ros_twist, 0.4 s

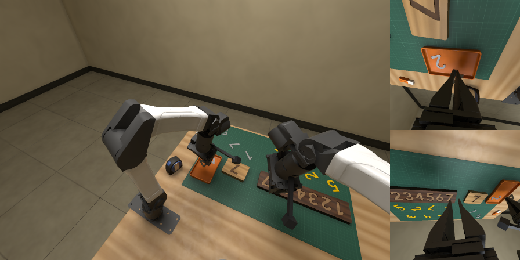R 261 -44 140, 28 16 -95, -41 91 3, 16. L 307 200 66, 13 17 -98, -99 13 -11, 6. Camera -88 41 649, 63 36 -68, 49 -87 0

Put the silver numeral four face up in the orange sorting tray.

right_twist: {linear: {x: 0.000, y: 0.000, z: 0.000}, angular: {x: 0.00, y: 0.00, z: 0.00}}
right_gripper: {position: 0.016}
left_twist: {linear: {x: -0.019, y: -0.005, z: -0.056}, angular: {x: 0.01, y: 0.05, z: 0.09}}
left_gripper: {position: 0.000}
